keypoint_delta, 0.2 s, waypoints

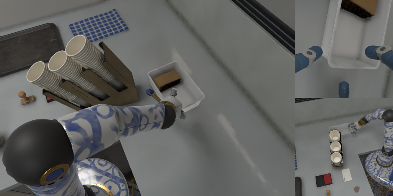R 84 695 384, 22 79 57, 92 -36 15, 72, tips 0 -44 147, 38 22 147, -38 22 147. Base. Camera 831, -2 86 52, 100 3 0

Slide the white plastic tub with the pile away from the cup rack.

R504535506504491515500501498t500501499i500500500m500500500 B500500500
